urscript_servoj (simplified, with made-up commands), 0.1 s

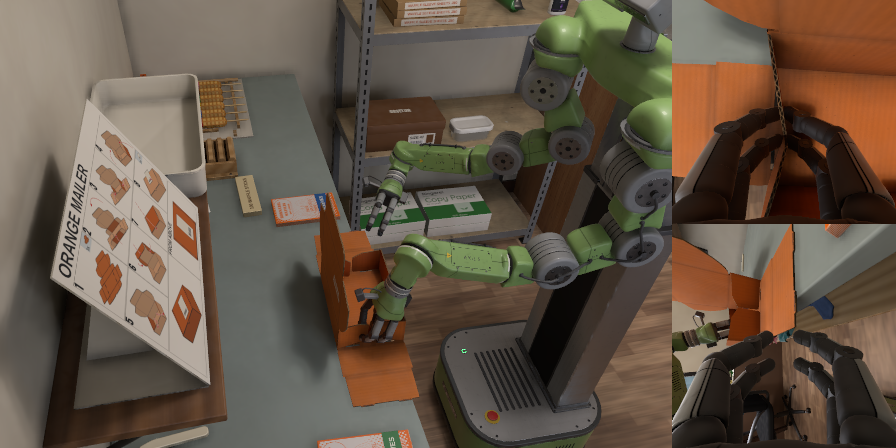R joints 37 -35 82 31 100 -106 95, 477 -210 796, 51 76 -40, 0 -47 -88, 21, tips 18 -19 146, 18 18 147, -18 19 147, -18 -19 147. L joints -5 -15 71 47 28 -100 128, 587 165 804, 35 2 -94, 4 -100 -1, 0, tips 19 5 146, 18 -9 145, -18 -7 146, -18 7 146. Torso joints 644. Base. Camera 855 990 1889, -16 -74 -66, -98 19 3
right: servoj([0.6434, -0.6175, 1.4244, 0.5341, 1.7409, -1.8511, 1.6573])
right: rq_move(212)
right: set_thumb([0.018, -0.019, 0.146])
right: set_index([0.018, 0.018, 0.147])
right: set_middle([-0.018, 0.019, 0.147])
right: set_ring([-0.018, -0.019, 0.147])
left: servoj([-0.0866, -0.2548, 1.2349, 0.8259, 0.4929, -1.7533, 2.2318])
left: rq_move(255)
left: set_thumb([0.019, 0.005, 0.146])
left: set_index([0.018, -0.009, 0.145])
left: set_middle([-0.018, -0.007, 0.146])
left: set_ring([-0.018, 0.007, 0.146])
set_torso([0.644])
set_base([0.000, 0.000, 0.0000])

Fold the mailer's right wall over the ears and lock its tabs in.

right: servoj([0.6420, -0.6165, 1.4248, 0.5338, 1.7398, -1.8499, 1.6591])
right: set_thumb([0.018, -0.019, 0.147])
right: set_index([0.018, 0.019, 0.147])
left: servoj([-0.0972, -0.4003, 1.2077, 0.9838, 0.3869, -1.5523, 2.1631])
left: set_thumb([0.018, -0.007, 0.140])
left: set_index([0.018, 0.010, 0.137])
left: set_middle([-0.018, 0.013, 0.136])
left: set_ring([-0.018, -0.013, 0.136])
set_base([0.000, 0.000, -0.0003])
